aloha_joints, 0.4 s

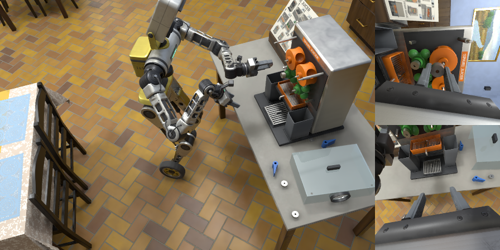R joints 47 42 -14 118 66 -100 9, 480 -214 336, 54 36 -76, 56 -83 0, 60. L joints 67 -3 -66 77 -28 -100 148, 617 32 372, 87 48 -8, 19 -20 96, 31. Torso joints 407. Base. Camera 669 -1230 1538, -25 55 -80, 96 26 -12
[1.173, -0.055, -1.151, 1.339, -0.487, -1.750, 2.581, 0.28, 0.812, 0.726, -0.247, 2.066, 1.143, -1.753, 0.155, 0.55, 0.407, 0.000, 0.000, 0.000]

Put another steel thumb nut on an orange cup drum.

[1.226, -0.100, -1.141, 1.123, -0.524, -1.584, 2.646, 0.00, 0.812, 0.726, -0.246, 2.066, 1.145, -1.753, 0.155, 0.55, 0.407, 0.000, 0.000, 0.000]
